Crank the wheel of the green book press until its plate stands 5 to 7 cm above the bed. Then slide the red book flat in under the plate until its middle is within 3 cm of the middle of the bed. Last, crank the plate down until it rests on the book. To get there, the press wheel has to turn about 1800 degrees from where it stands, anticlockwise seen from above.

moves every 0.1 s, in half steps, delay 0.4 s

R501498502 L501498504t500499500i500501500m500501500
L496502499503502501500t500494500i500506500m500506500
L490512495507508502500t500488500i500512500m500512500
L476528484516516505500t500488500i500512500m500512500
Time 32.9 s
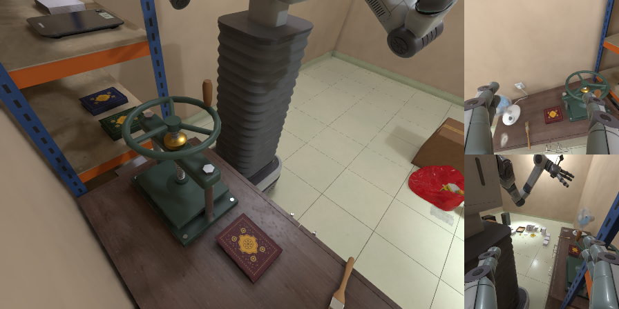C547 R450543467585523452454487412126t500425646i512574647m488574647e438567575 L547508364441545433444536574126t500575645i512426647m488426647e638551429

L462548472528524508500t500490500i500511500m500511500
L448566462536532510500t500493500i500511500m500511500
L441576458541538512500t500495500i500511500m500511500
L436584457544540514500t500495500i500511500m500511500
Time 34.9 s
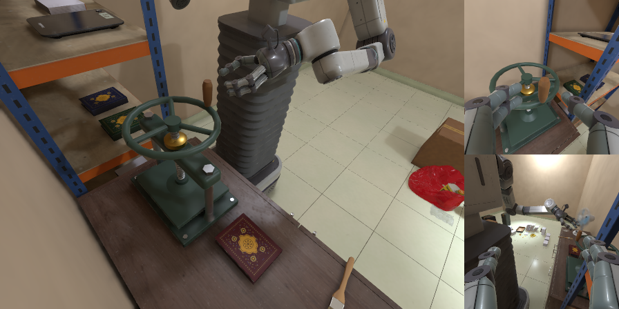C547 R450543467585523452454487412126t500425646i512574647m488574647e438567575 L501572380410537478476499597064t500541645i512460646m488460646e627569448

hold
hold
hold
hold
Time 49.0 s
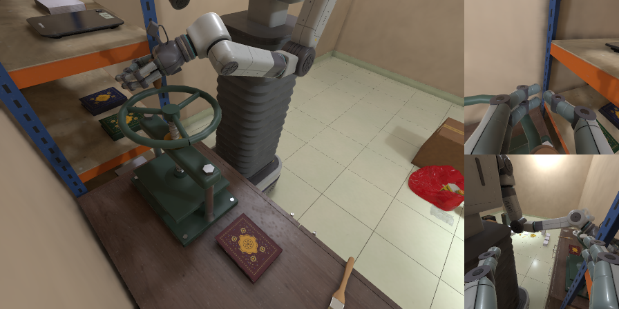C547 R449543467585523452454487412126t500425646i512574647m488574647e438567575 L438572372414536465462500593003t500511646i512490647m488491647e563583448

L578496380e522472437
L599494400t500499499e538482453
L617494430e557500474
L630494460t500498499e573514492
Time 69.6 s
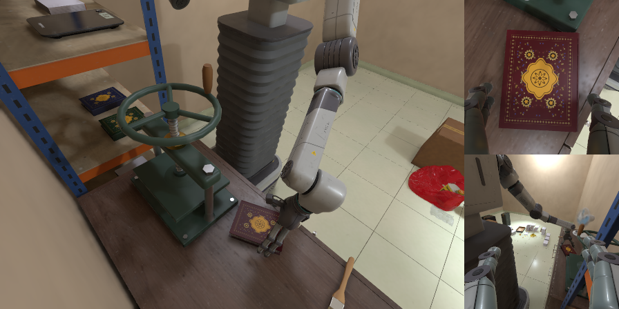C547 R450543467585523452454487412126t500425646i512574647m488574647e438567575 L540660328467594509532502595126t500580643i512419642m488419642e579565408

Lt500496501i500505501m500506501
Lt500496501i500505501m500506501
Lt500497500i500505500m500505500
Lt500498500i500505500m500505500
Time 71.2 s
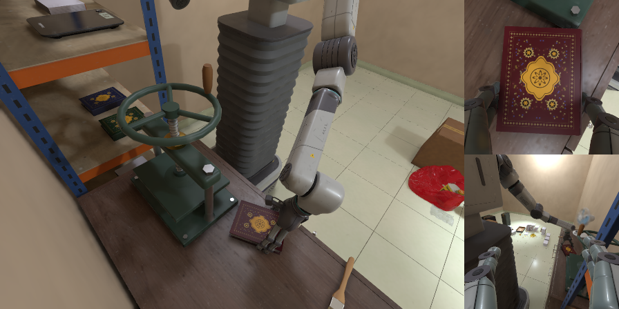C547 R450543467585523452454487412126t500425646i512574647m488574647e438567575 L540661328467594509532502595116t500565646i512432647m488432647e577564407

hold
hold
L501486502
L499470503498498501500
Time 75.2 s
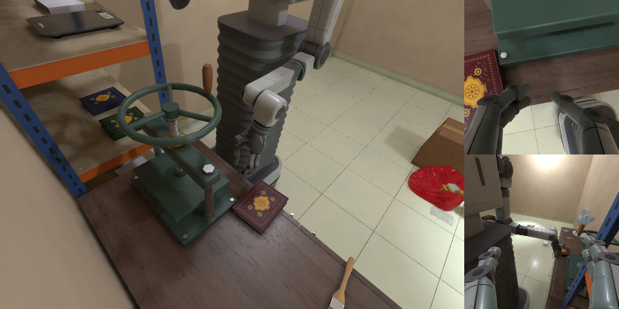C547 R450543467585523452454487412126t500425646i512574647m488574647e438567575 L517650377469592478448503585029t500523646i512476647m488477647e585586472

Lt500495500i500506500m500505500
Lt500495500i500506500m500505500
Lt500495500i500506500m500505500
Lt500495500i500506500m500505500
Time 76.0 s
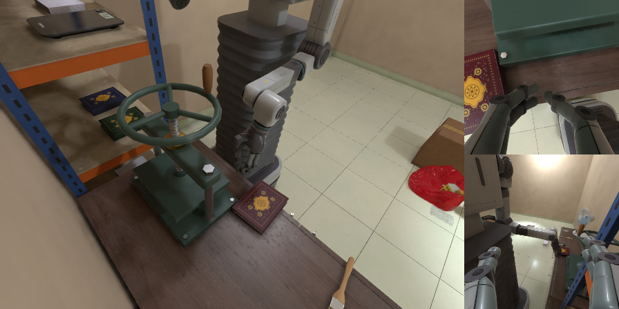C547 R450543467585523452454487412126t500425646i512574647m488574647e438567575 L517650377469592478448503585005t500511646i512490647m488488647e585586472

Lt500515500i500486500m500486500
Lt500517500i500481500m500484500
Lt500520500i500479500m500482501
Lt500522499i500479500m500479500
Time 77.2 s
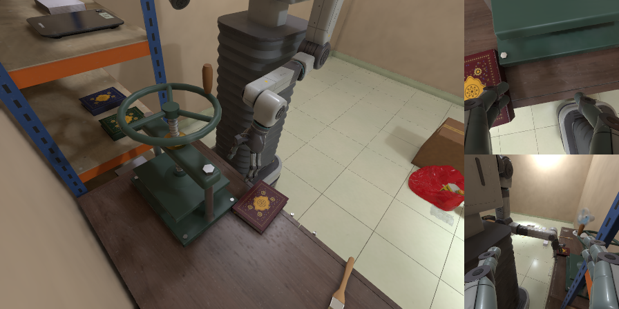C547 R450543467585523452454487412126t500425646i512574647m488574647e438567575 L517650377469592478448503585110t500565646i512437647m488437647e585586472

L533486465502486499500t500507498i500488497m500487497
L549484449503480497500t500514494i500484493m500484493
L562482437503474497500t500515490i500484490m500484490
L565486434501472497500t500512492
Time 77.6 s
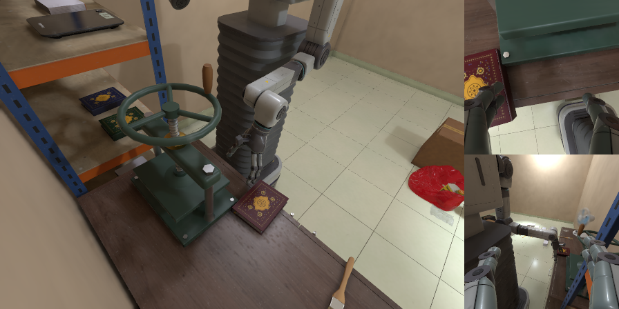C547 R450543467585523452454487412126t500425646i512574647m488574647e438567575 L519650376469592477447503584123t500572645i512432646m488432647e585586472

L565488434502472499500t500506495
L559492440503476497500
L545496457501482497500
L530496470499488498500
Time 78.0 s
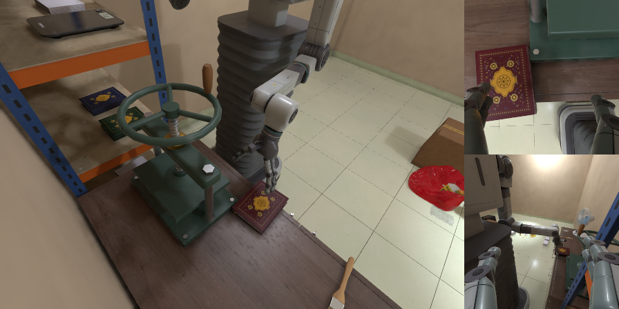C547 R450543467585523452454487412126t500425646i512574647m488574647e438567575 L529647365474593475435502576126t500587638i512414639m488414640e584586467

L514498490
L505496496500498500500
hold
hold
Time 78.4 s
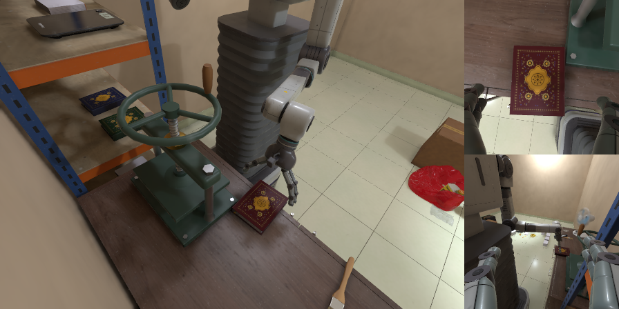C547 R450543467585523452454487412126t500425646i512574647m488574647e438567575 L539646354479594472424502565126t500591635i512410636m488410636e582586461

L501508502i500503502m500504502
L501518502t500498502i500505504m500506504e505500496
L501534502
L501546502i500505504m500504503
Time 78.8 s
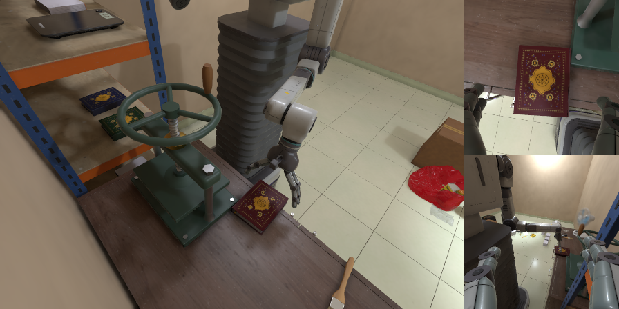C547 R450543467585523452454487412126t500425646i512574647m488574647e438567575 L540646353480594472423502563126t500591635i512410636m488410636e582586460

L501548502t500496503i500506504m500504503
L501542502t500496503i500506504m500504503
L503532501t500496503i500507504m500504503
L503522501t500496503i500506503m500505503
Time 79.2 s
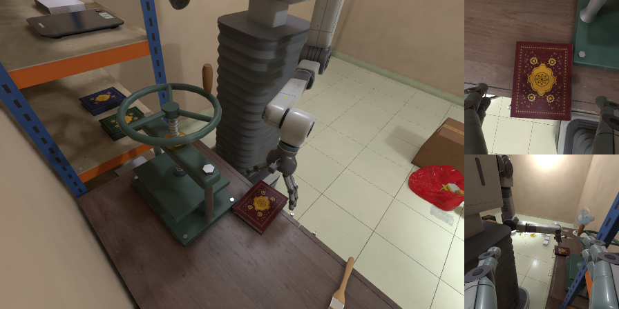C547 R450543467585523452454487412126t500425646i512574647m488574647e438567575 L540651353480594472423502563126t500589636i512414639m488415640e583586459

L503512501t500496503i500506503m500506503
Lt500495503i500506502m500506503
L500498500t500495503m500505503
Lt500495503i500504501m500504502
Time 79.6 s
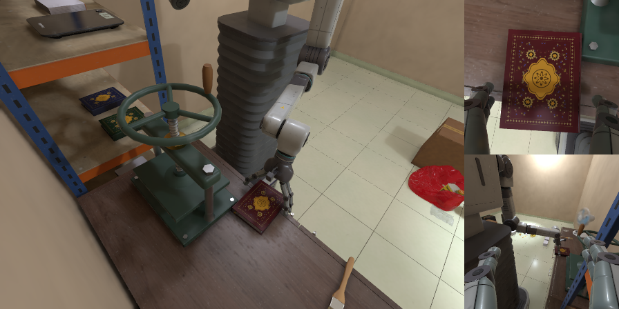C547 R450543467585523452454487412126t500425646i512574647m488574647e438567575 L540660353480594472423502563126t500585639i512421644m488419643e582586458

Lt500495503i500506501m500504501
Lt500495502m500505500
Lt500494501i500505500m500505500
Lt500495501i500504500m500504500
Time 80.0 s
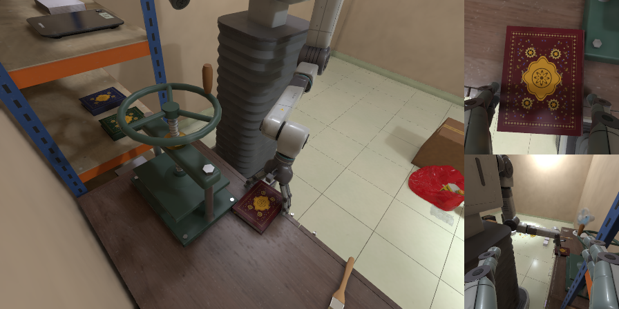C547 R450543467585523452454487412126t500425646i512574647m488574647e438567575 L540661353480594472423502563126t500580643i512427646m488425646e582586458

Lt500495500i500501500m500504500
Lt500496500i500498500m500504500
Lt500496500i500498500m500504500
Lt500496500m500499500
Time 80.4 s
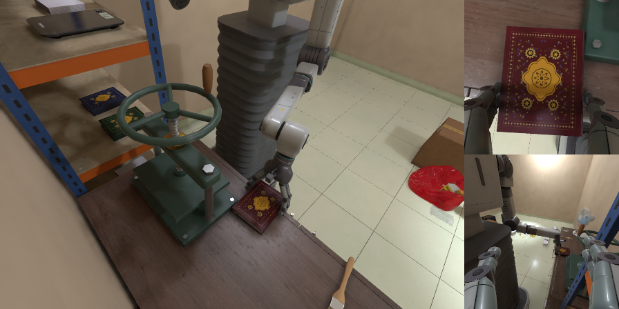C547 R450543467585523452454487412126t500425646i512574647m488574647e438567575 L540661353480594472423502563124t500573645i512433647m488431647e582586458

Lt500494502i500506501m500504501
Lt500481504i500517503m500516503
Lt500468503i500526503m500528503
Lt500465502i500527503m500529502
Lt500463501i500528502m500528502
hold
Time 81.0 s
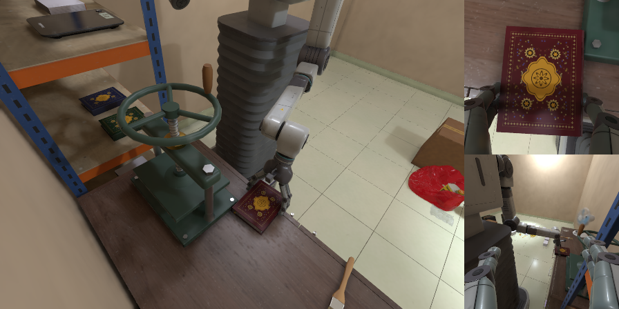C547 R450543467585523452454487412126t500425646i512574647m488574647e438567575 L540661353480594472423502564116t500567646i512433647m488434647e582586458

Lm500526502
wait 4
L502496499
hold
hold
L504492499
L506484498
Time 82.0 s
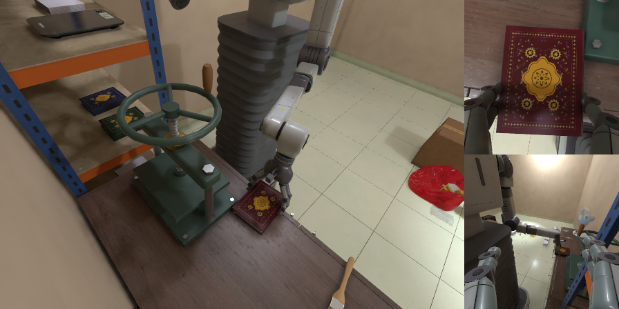C547 R450543467585523452454487412126t500425646i512574647m488574647e438567575 L540661353479594472423502564112t500566646i512436647m488439647e582586458

L508470498
L508458500
L509450503
L511448507
L511456507
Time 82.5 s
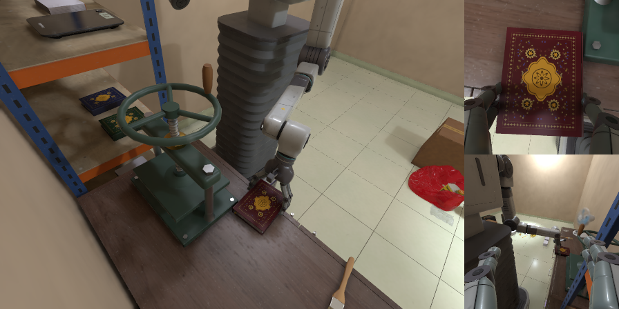C547 R450543467585523452454487412126t500425646i512574647m488574647e438567575 L541659353480594472423502564112t500567646i512436647m488439647e582586458

L508468506
hold
hold
L501496502
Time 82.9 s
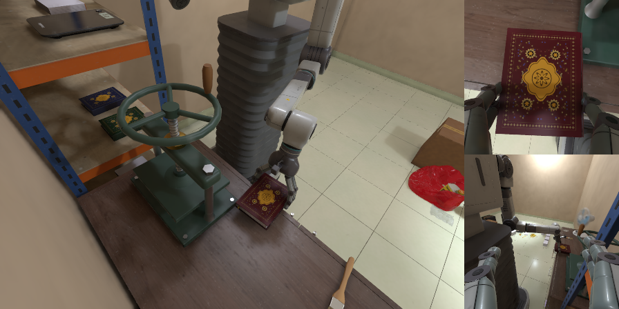C547 R450543467585523452454487412126t500425646i512574647m488574647e438567575 L542652353480594472423502563112t500567646i512436647m488439647e583586460

hold
L501494504
L495496512
L487496525498502501500
L472496546497504503500e502500535
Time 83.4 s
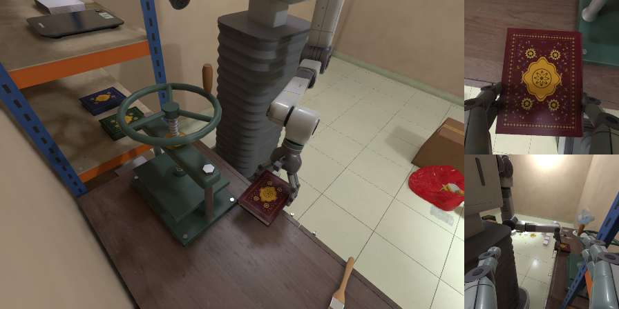C547 R450543467585523452454487412126t500425646i512574647m488574647e438567575 L543648354480594472423502563112t500567646i512436647m488439647e584586461

L459498563497506503500e501500550
L452500574497506503500e494498556
L446500577497506503500e489496560
L443500578e485494559
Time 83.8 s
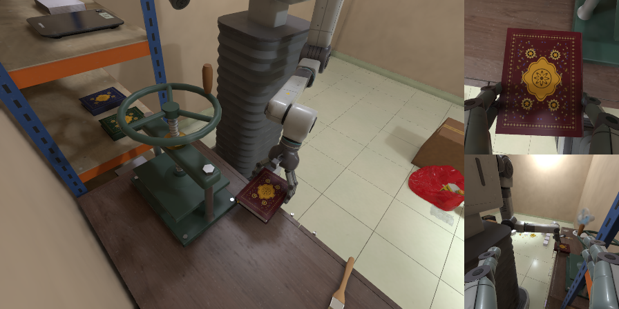C547 R450543467585523452454487412126t500425646i512574647m488574647e438567575 L541648357480594472423502564112t500566646i512436647m488439647e584586463

L440502577499504503500
L440504575497504503500e486492550
L439504573497504503500e509492535
L442504568499504503500e510492526
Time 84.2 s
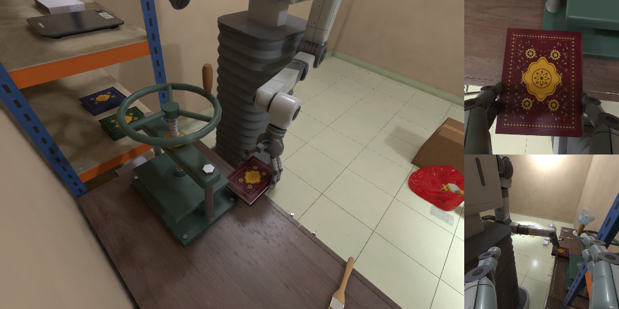C547 R450543467585523452454487412126t500425646i512574647m488574647e438567575 L531649372477593471426502567112t500566646i512436647m488439647e583586474

L444504563e512494517
L460502548499502503500e514498506
L476500530e513500502
L490498516e504500501
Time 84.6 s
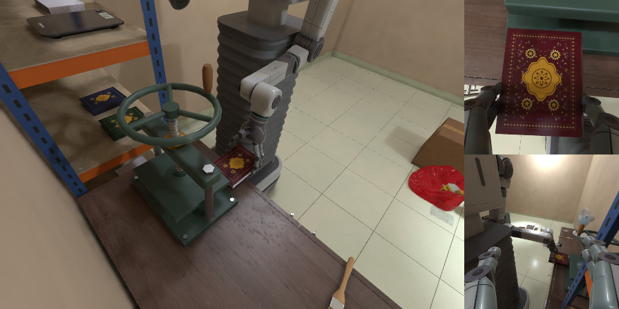C547 R450543467585523452454487412126t500425646i512574647m488574647e438567575 L520650385475592471427502569112t500566646i512436647m488439647e581584484

hold
hold
hold
hold
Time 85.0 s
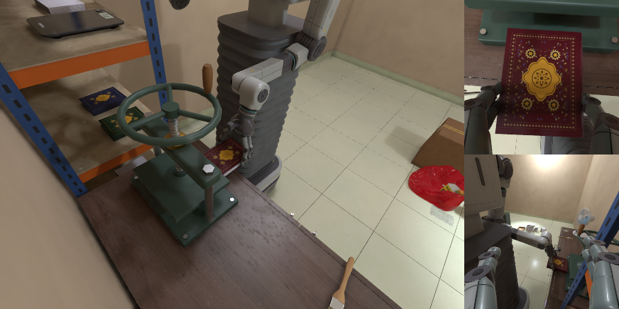C547 R450543467585523452454487412126t500425646i512574647m488574647e438567575 L510651396474592470428502570112t500567646i512436647m488439647e584584486

hold
L504496499
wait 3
L496496495
L487496485
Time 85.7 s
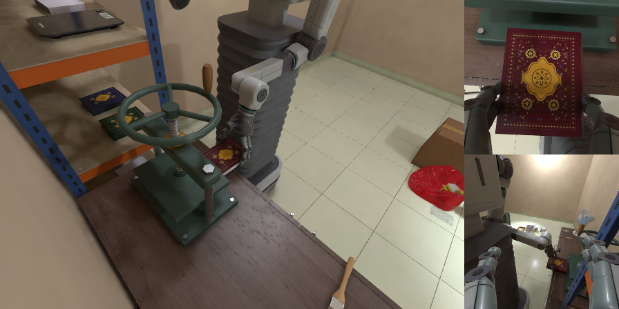C547 R450543467585523452454487412126t500425646i512574647m488574647e438567575 L510651396474592471429502570112t500566646i512436647m488439647e584583486

L473498473
L462498464500502500500
L456498459
L455498457
L458500461
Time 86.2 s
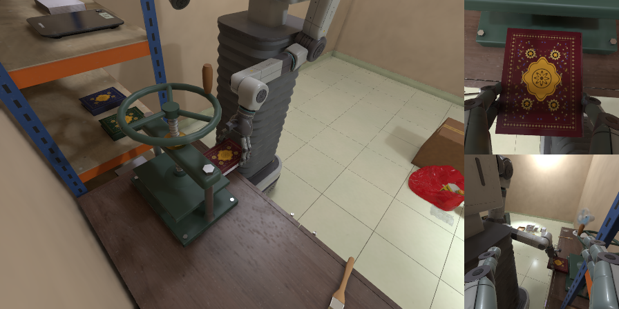C547 R450543467585523452454487412126t500425646i512574647m488574647e438567575 L509651395474592471429502570112t500566646i512436647m488439647e583584485

L464502465
L470504470
L478506475e481500466
L487506485
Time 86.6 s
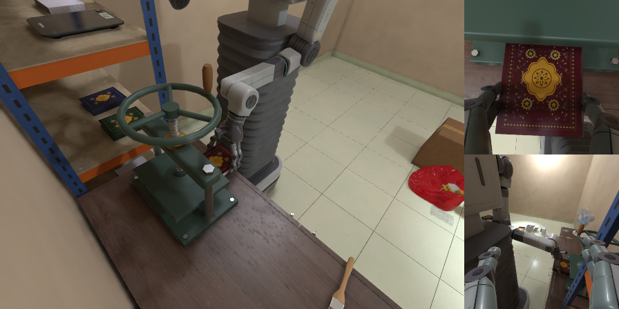C547 R450543467585523452454487412126t500425646i512574647m488574647e438567575 L500652386474592471429502571112t500566646i512436647m488439647e575585476

L496506495
L502504499
hold
hold
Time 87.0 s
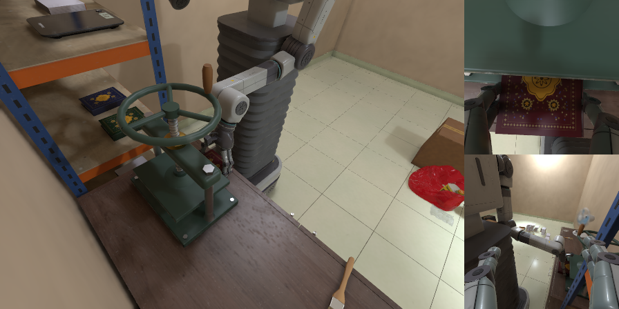C547 R450543467585523452454487412126t500425646i512574647m488574647e438567575 L493654380474592471429502571112t500566646i512436647m488439647e568586469

hold
L503500501t500473503i500520503m500519503
Lt500491502i500507502m500507502
Lt500501500i500499500m500499500
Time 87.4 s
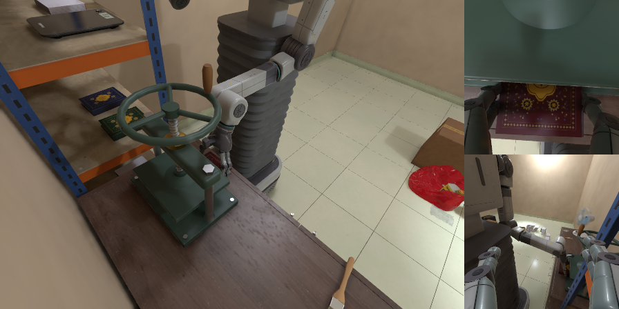C547 R450543467585523452454487412126t500425646i512574647m488574647e438567575 L492655379474592471429502571112t500566646i512436647m488439647e568586467

Lt500501500i500499500
Lt500501500i500498500m500499500
Lt500501500i500498500m500499500
Lt500504500i500495500m500494500
Lt500509498i500490498m500489499
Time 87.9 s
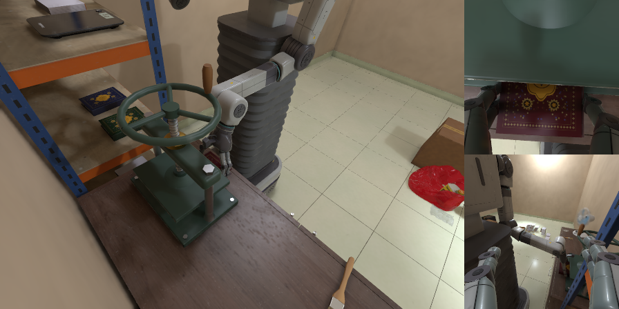C547 R450543467585523452454487412126t500425646i512574647m488574647e438567575 L492655379474592471429502571115t500568645i512435647m488437647e568586468

Lt500509498i500491498m500486498
Lt500505498i500494498m500492498
hold
hold
hold
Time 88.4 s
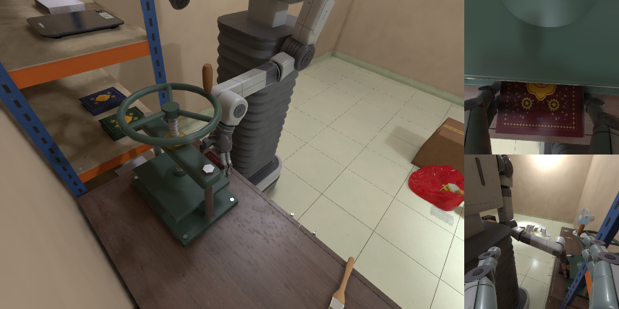C547 R450543467585523452454487412126t500425646i512574647m488574647e438567575 L492655379474592471429502571124t500572645i512430647m488432646e568586468

hold
hold
Lt500500501
hold
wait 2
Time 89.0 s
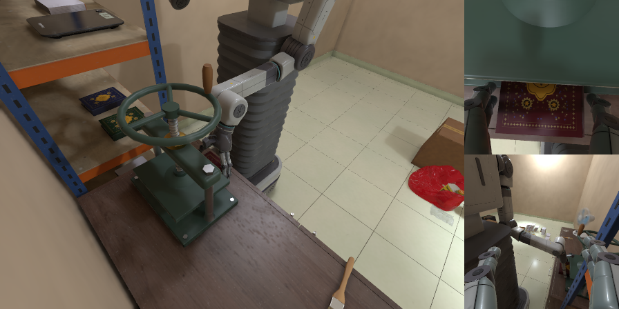C547 R450543467585523452454487412126t500425646i512574647m488574647e438567575 L492655379474592471429502571126t500579643i512422644m488422644e568586468

L502496499
L504496501
L511498507
L520500519502500499500
L537498537
L553494549500500500500
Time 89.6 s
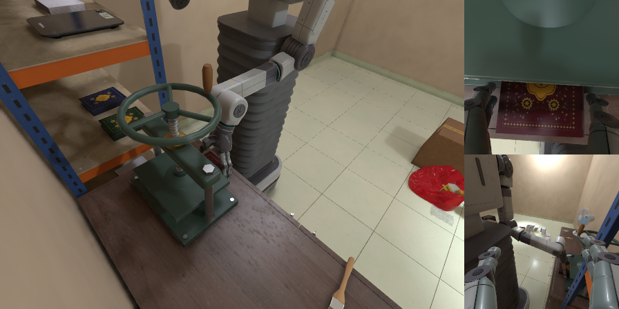C547 R450543467585523452454487412126t500425646i512574647m488574647e438567575 L492655379474592471429502571126t500579644i512422644m488422644e568586468

L568498552498498501500
L575498540497494503500e559492555
L578500509494486508500e552492540
L578502476491480511500e539492526
